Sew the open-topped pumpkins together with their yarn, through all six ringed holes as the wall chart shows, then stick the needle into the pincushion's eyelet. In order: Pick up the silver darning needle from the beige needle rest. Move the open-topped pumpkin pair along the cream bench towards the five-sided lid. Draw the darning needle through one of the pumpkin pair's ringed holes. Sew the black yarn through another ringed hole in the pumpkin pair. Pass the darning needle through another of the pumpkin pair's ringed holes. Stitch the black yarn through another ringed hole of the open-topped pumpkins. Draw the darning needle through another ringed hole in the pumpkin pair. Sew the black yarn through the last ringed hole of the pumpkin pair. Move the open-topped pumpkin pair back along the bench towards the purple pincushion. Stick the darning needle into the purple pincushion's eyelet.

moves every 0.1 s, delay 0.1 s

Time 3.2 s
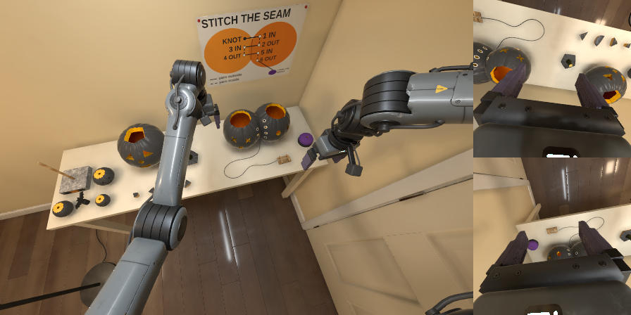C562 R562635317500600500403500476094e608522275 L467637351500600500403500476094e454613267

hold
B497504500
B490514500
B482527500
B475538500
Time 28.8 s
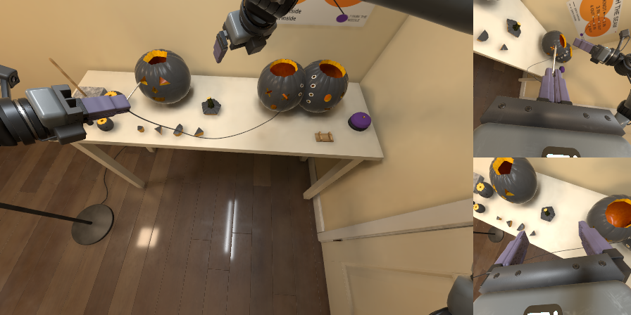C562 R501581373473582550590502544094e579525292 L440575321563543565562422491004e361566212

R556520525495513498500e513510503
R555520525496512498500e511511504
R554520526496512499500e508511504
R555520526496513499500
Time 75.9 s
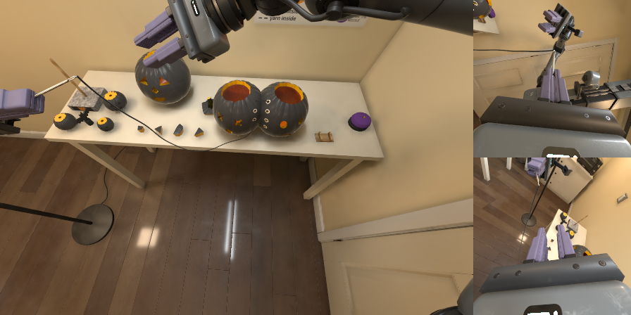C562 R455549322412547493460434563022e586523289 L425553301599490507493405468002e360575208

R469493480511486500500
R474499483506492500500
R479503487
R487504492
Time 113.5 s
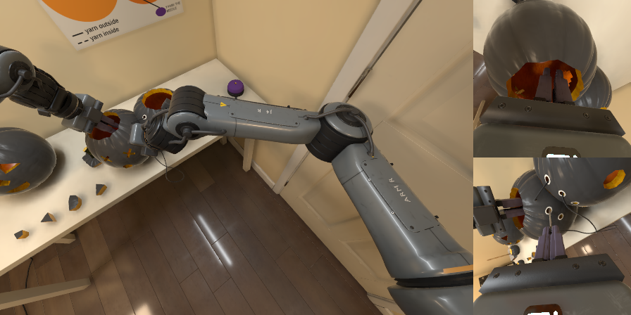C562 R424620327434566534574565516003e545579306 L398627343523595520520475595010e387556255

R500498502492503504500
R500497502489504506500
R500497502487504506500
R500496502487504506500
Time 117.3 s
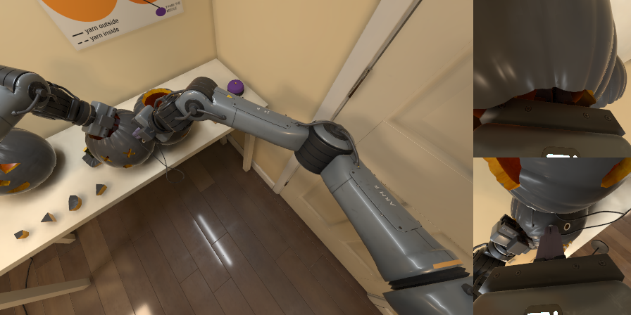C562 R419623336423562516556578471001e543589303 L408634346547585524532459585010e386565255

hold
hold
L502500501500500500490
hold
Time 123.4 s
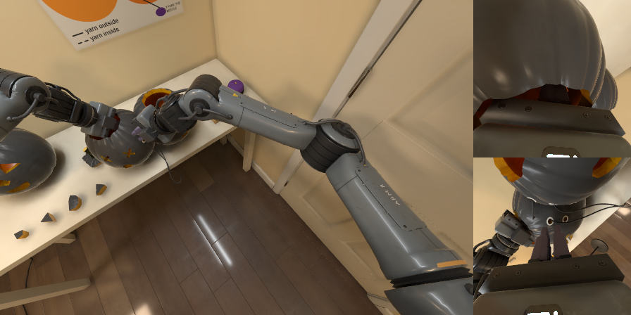C562 R421620333423562516556578471011e546589304 L403636348531590531526461588002e383564252

hold
hold
R500498499502501502506 L498500501500500501500
R500496498505503505500 L496500501501500503500
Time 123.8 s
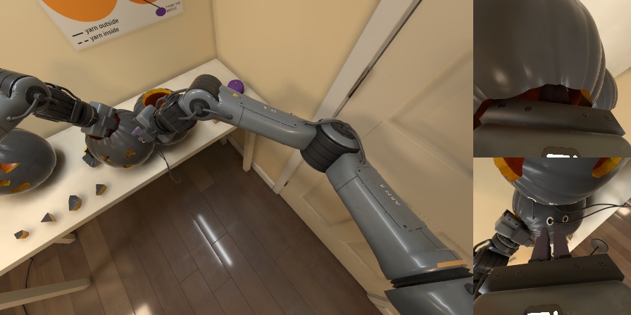C562 R421620333423561517555578471011e547589304 L403636348530590531526461588002e383564253

R501493496509505508500 L495498500502503508500
R502490495512507512500 L493497499503508513500
R502487494514508514500 L492494499503513516500
R502487493515509514500e520518496 L491493498503516519500
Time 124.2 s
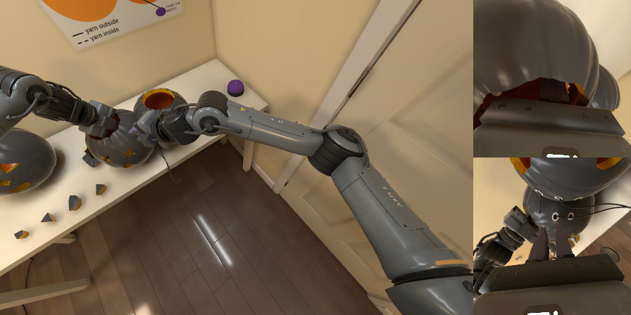C562 R422616332417546532541589479017e555597303 L400635348520593532539463584002e384560252

R502486492515509515500 L490492498503517520500
R503486492514509515500 L490491498503518520500
R503486493514509515500 L491491497503518520500e502482497
R503487494514509514500 L491491498504518520500
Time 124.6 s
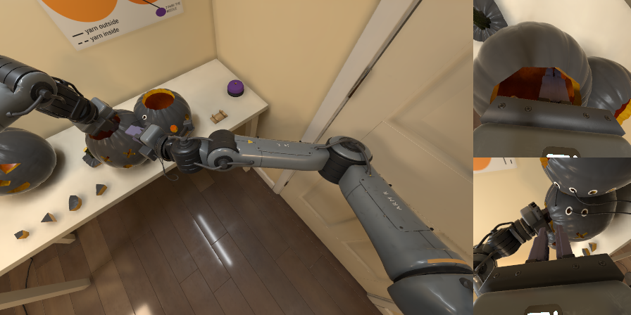C562 R423610328416519550519598496017e560604301 L396631348500594534569476568002e384553251

R503490494512508511500 L493490499506517518500
R503493496508506508500 L494489498509517515500
R501496498505503505500 L497487498514518510500
L500486498517518507500
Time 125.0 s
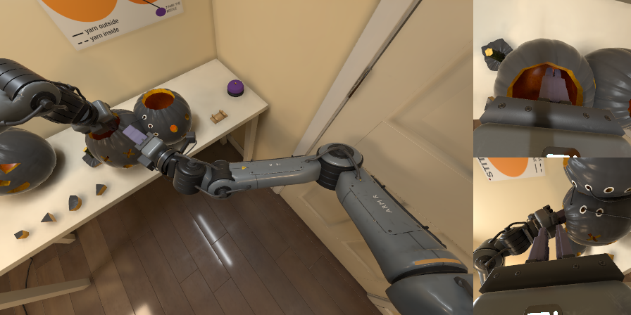C562 R424606326420499560505599509017e557607300 L393627347487587547589490544002e379550243

L503484498518518505500
L504484498518518504500
L505483500514518504500
L506483503509517505500
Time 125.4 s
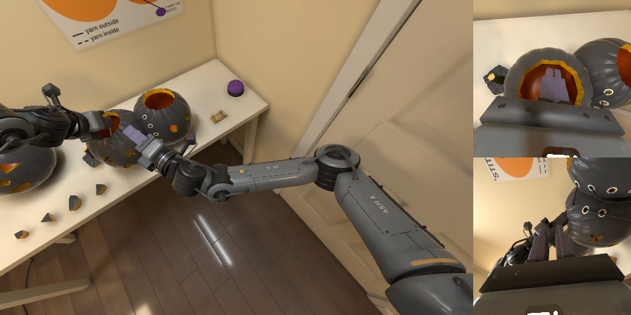C562 R424606326420497560504599510017e556607300 L394620346496571570598490516002e369554228

R498499502 L507483506503516507500
R496499504 L507484508499515508500
R491499507 L507484509497514508500e509485510
R486500510 L508485508496515508500e511483512
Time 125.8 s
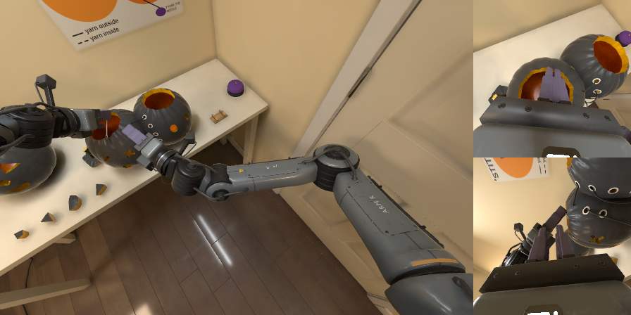C562 R423605327420497560504599510017e555607300 L397613349506569572600501491002e370550229

R482499513 L510486506494516509500
R481499515 L514488504492517510500
R481499515 L519489502489520510500
R483499513 L521492499487521510500
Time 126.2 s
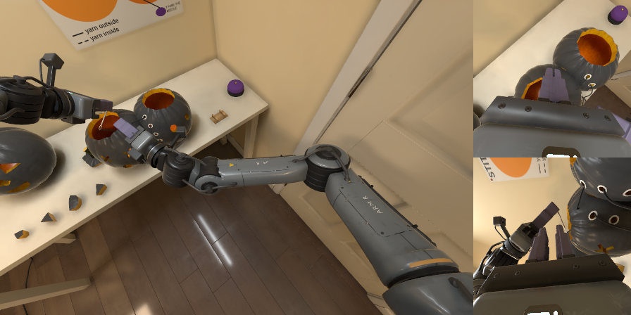C562 R415605333420497560504599510017e547606299 L403607351513577562593512465002e377542237

R487499510e487494499 L518493498488517509500
R491500507 L514496497491513506500
R495500503 L508498498495507503500
L502500499
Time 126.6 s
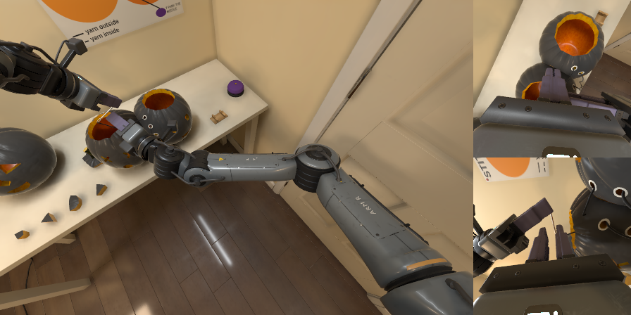C562 R410605337420497560504599511017e543605298 L410604350517588545580514441002e386536244

R500500500
hold
hold
L500500500
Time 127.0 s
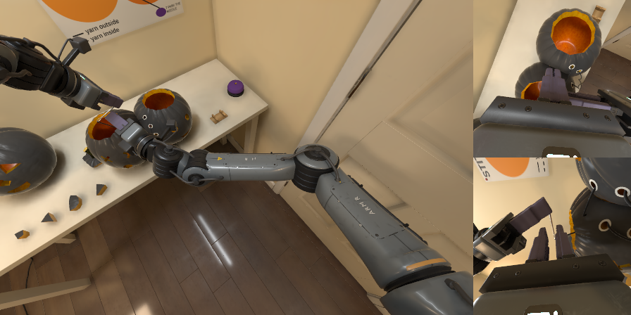C562 R409605337420497560504599510017e543605298 L410604350517588544579514441002e386536245

hold
R499500501
R497500502
R494500504
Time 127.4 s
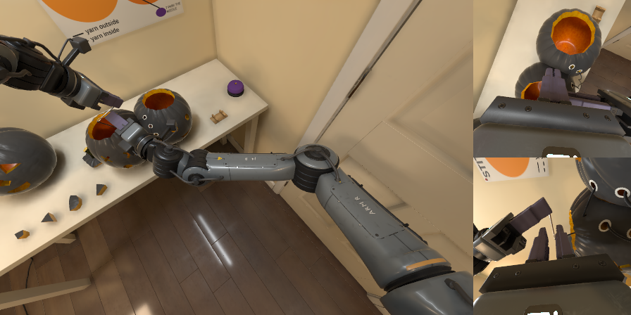C562 R409605338420497560504599510017e542605298 L410604350517588544580514441002e386536245

R491500507
R490500508
R490500507501501499500
R492500506
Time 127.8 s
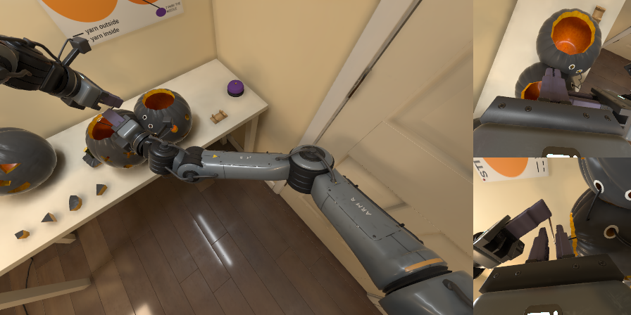C562 R405605340420497560504599511017e537604297 L410604350517588544580515441002e386536245

R494500505500500500500
R496500503
R498500502
hold
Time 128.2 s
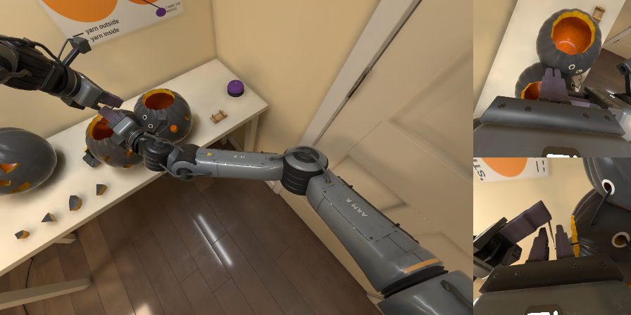C562 R403605342421497561505599511017e535604296 L410604350517588544580514441002e386536245

hold
R500500500500500500482
hold
hold
hold
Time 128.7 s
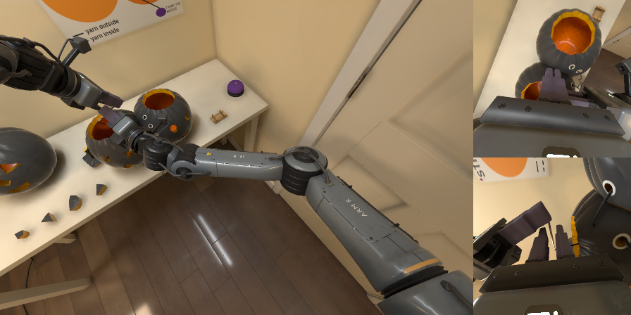C562 R403605343421497561505599511009e535603296 L410604350517588544580514441002e386536245

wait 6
L500499500500500500518
hold
hold
hold
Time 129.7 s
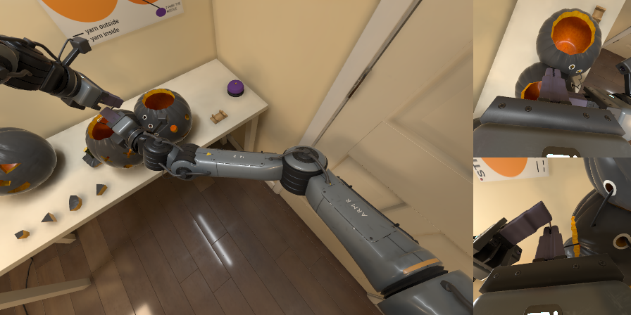C562 R403605343421497561505599511002e535603296 L410604350517588544580514441002e386536245

hold
hold
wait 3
L499498499
L499494497
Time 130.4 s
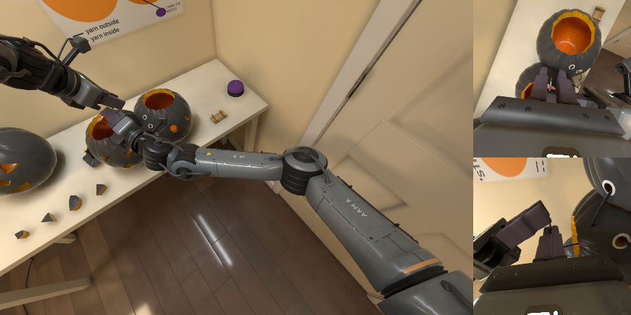C562 R403605343421497561505599511002e535603296 L410604350517588544580514441020e386536244

L498490494500497499500
L496488492499492496500
L495489491496482491500
R500500500501500499500 L494492490494472486500
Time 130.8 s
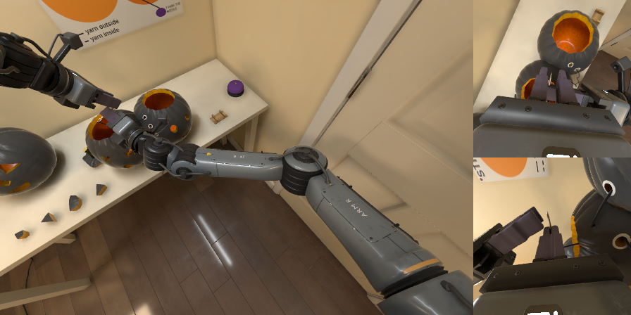C562 R403605343421497561505599511002e535603296 L409600348517588545583512446020e385535242

R500500500502500498500 L493495490493463483500
R500500500503500498500 L492497489492458481500
R500500500504500497500 L493497489491456479500e493505494
R500500500504500496500 L493497489491456479500e494505494
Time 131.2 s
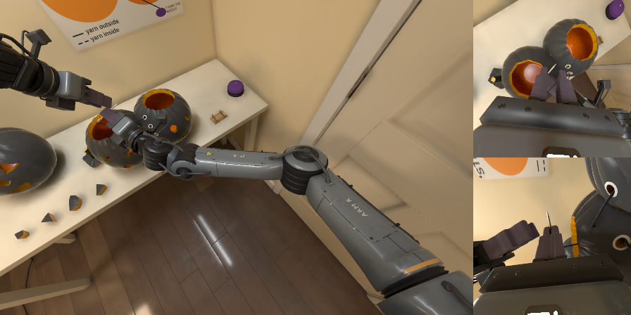C562 R403605343420497561507599515002e535602297 L406597342515588544598481505020e380538238

R500500500505500496500 L493497489491456479500e494506495
R500500500505500497500 L493499490491455479500
R500500500505501497500 L494502492492455480500
R500500500505501496500 L494505493492456480500
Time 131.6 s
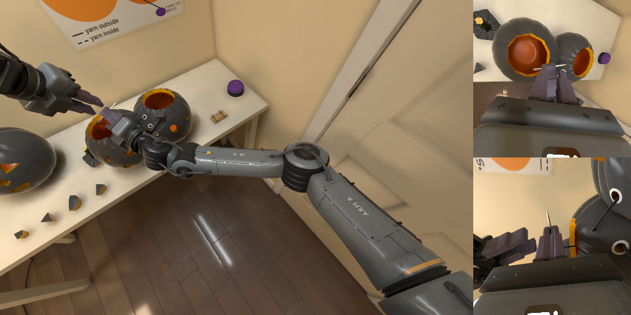C562 R403605343420497561513597522002e535601298 L403596338514589542562459567020e377541236

R500500500505500496500 L494507494492456480500
R500501500504500497500 L494508495493455481500e495508498
R500501500503500498500 L495509495493455481500e496507498
R500500500502500498500 L496509494493455480500
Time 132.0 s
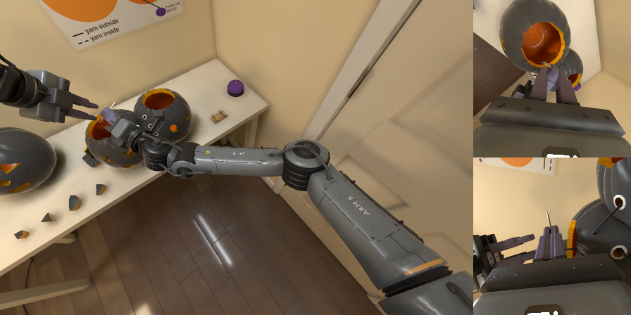C562 R403605342421497561518594528002e535599298 L400600335512590541491459591020e375546235

L495509495493456481500e497505498
R500499500 L495509496493459482500e499500499
L497508498494468486500
L498509499496479491500
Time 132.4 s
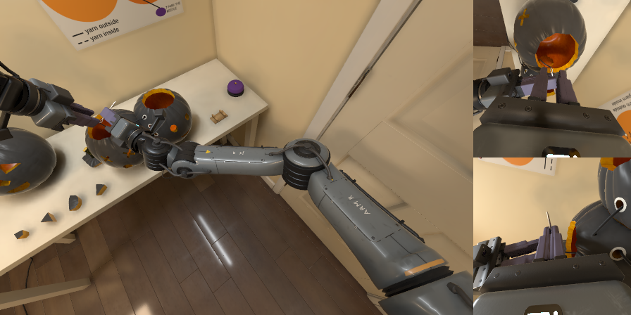C562 R403605343421497561519594529002e535599298 L398604333512591540429480568020e374548235

L500509501498489495500
L501510503
L501509504
L501507504
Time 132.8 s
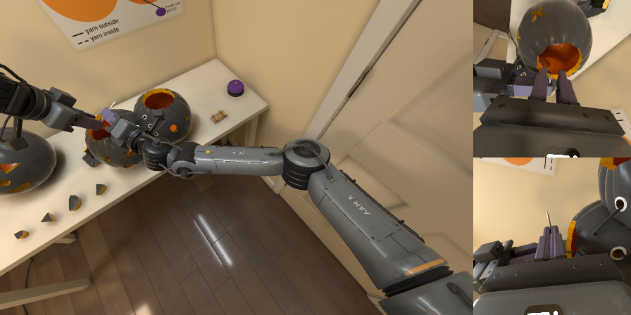C562 R403605342421497561519594529002e535599298 L398607334512591539419487557020e373549236

L501505502
L500503501500500500480
hold
L500501500
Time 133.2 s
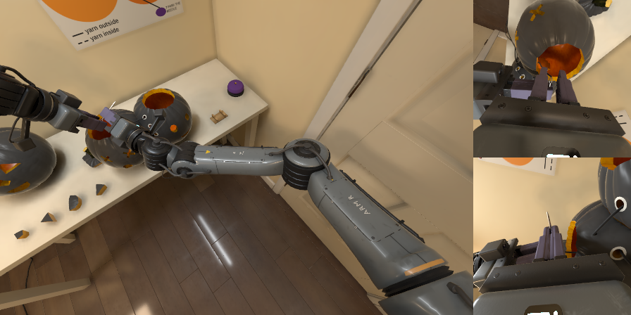C562 R403605342421497561519594529002e535599298 L398610335512591539419486557020e374550236

hold
L500500500
hold
hold
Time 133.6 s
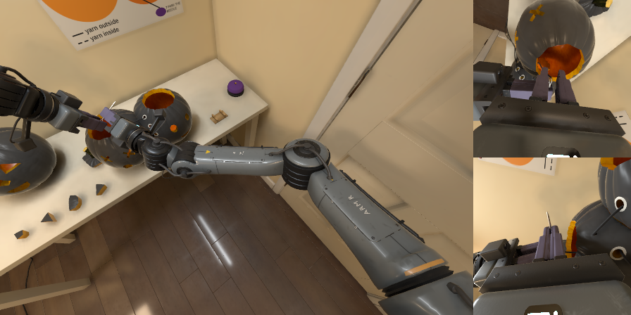C562 R403605342421497561519594529002e535599298 L399610335512591539419487557005e374550236

hold
hold
hold
hold
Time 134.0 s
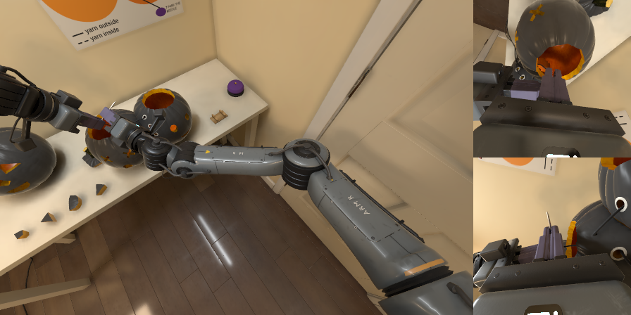C562 R403605343421497561519594529002e535599298 L398610335512591539419487557004e374550236

hold
R501500500500500500511
hold
hold
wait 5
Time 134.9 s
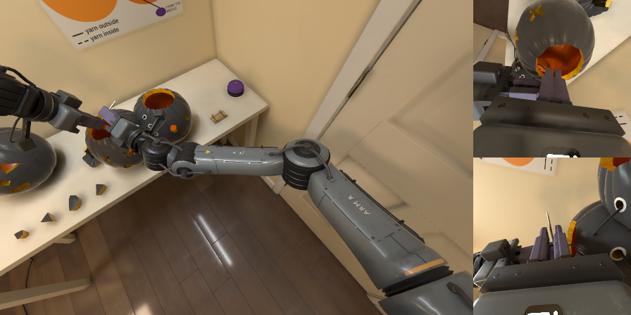C562 R403605343421497561519594529013e535599298 L398610335512591539419486557004e374550236

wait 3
R502500498
R505500496
R511501492
R515501488
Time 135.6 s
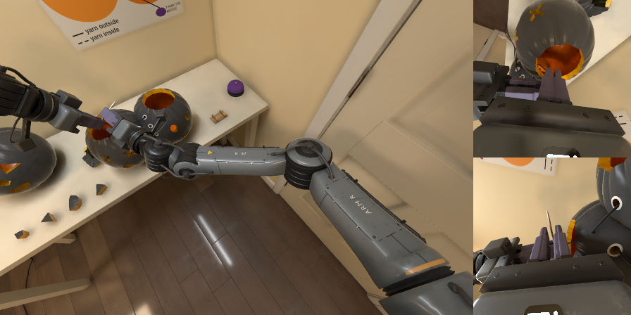C562 R405605340421497561519594529013e538599299 L398610335512591539419486557004e374550236

R515501488
R512501490
R507500495e507497503
hold
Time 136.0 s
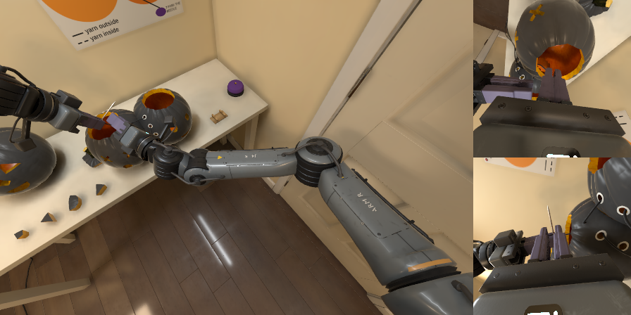C562 R411606336421497561519594529013e543599301 L398610335512591539419487557004e374550236

hold
hold
R505505497498498498500
R510510493496495496500
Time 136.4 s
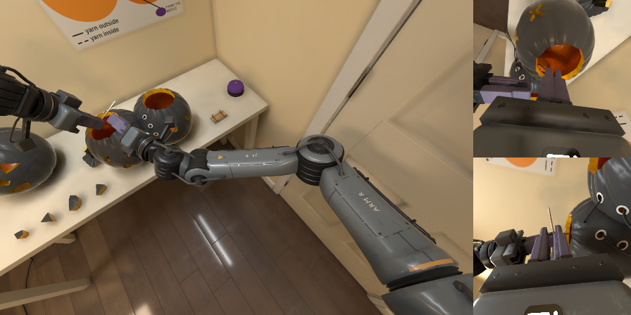C562 R412606336420499560520594528013e545599301 L398610335512591539419486557004e374550236

R518517488494491493500 L498500501501504503500
R525523483491488491500 L495499502501508507500
R530527480489486489500 L490498503501514512500
R530527479489486489500 L486498504501519516500
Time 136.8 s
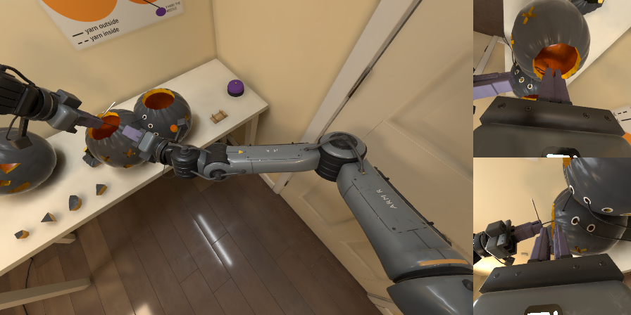C562 R422616329412517545528594521013e560598303 L396609336507592539429478567004e375549237

R524525482490487490500 L484497505502523518500
R514522486491489491500e515490502 L484497505502524519500e505488501
R499517494494493494500e498493502 L485498505501524520500
R486513501497496497500e485499501 L487499506500524520500
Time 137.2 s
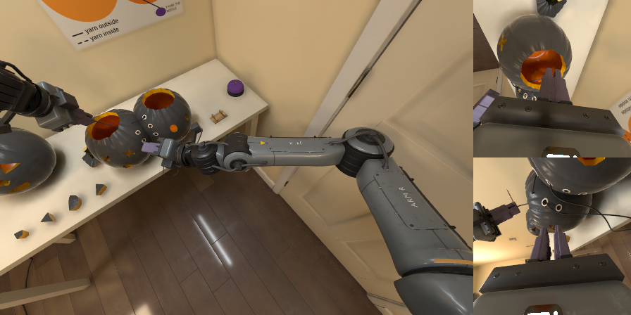C562 R429625323410531529537592514013e568596304 L390608337497592540461462584004e376546238

R480509504e480502500 L489501506500524520500
R481507506e480502499 L490502506499524520500
R486506506 L494503506499523518500
R492504507 L496505506499522516500
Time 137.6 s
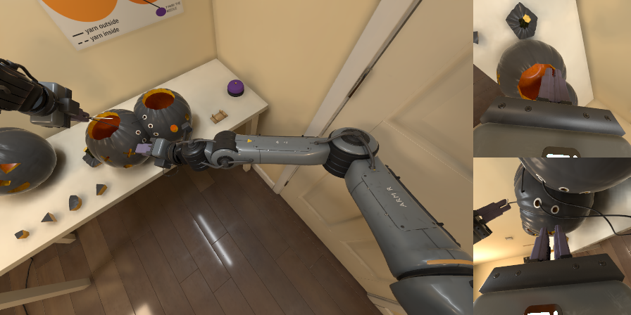C562 R420629325409533526538592514013e559597304 L385609341484589543512458590004e379542240

R498503507 L501508505498519512500
R501502508 L506511504498516508500
R502502510 L509514503498514506500
R503502510 L510515502498512504500
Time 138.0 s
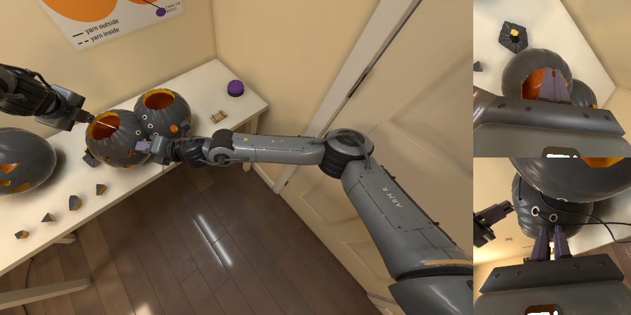C562 R420630328409533526538592514013e558597304 L386613342482588545538464585004e380542241

R503502509 L510514502498512503500
R502502507 L511514502497512502500
R502502505 L511515503497510500500
R501501504 L510514504497508496500
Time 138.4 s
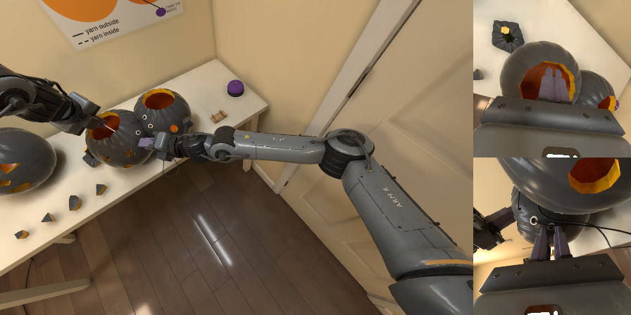C562 R421631332409533526538592514013e558597304 L391620343486589544555470578004e380544243

L510513504497505492500
L510513505497503489500
L510512506496502488500
L510512506496502487500
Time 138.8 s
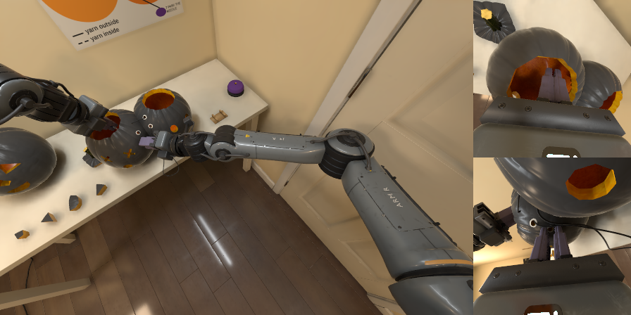C562 R421631333409533526538592514013e558597304 L396626346503592539555466576004e381549246

L510512505497501487500
L509512505497501488500
L509511505497502489500
L508510504497502490500
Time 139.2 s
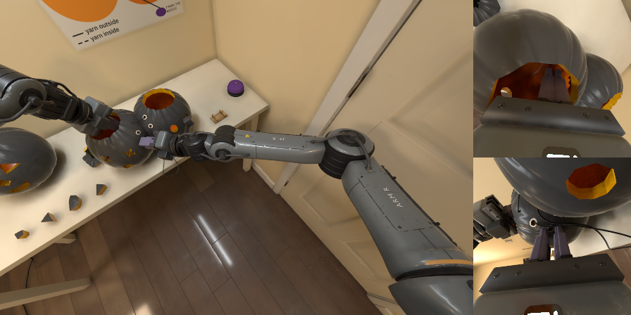C562 R421631333409533526538592514013e558597304 L400632348522591534550460576004e383555250

L506507503498501493500
L504504501498501495500
L504502500498502496500
L505502499499503496500
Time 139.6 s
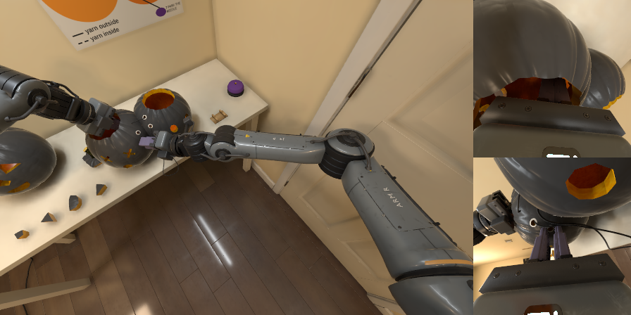C562 R421631333409533526538592514013e558597304 L402634349530590531548458577004e384557252

L505502499499503496500
L505502499499503496500
L504501500499503496500
L502501500
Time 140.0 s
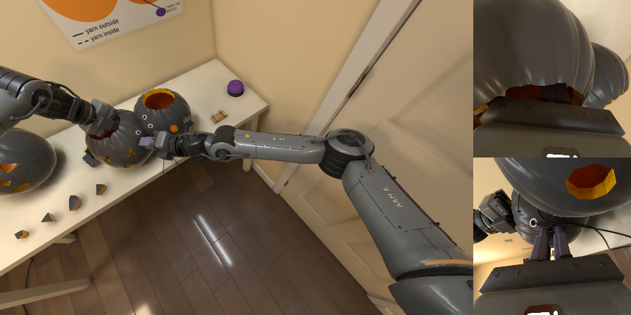C562 R421631333409533526538592514013e558597304 L405635348538588528549456575004e385559254

L501500500500501499500
hold
hold
L501500500501501499500
L503500499501502498500
